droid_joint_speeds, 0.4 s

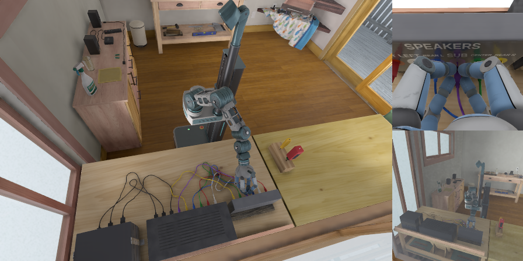R joints -68 -47 42 89 20 2 152, -44 757 87, 1 76 -65, 70 -47 -53, 15, tips 0 -16 156, 15 0 155, 0 19 156, -19 0 156. Torso joints 556. Base. Camera 362 961 1083, -18 -54 -82, -97 23 7

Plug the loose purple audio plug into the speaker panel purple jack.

[0.00, 0.00, 0.00, -0.01, 0.00, 0.00, 0.00, 1.00, 0.000, 0.000, 0.000, 0.000, 0.000, 0.000, 0.000, 0.000, 0.000, 0.000, 0.000, 0.000, 0.000, 0.000, 0.000, 0.000]
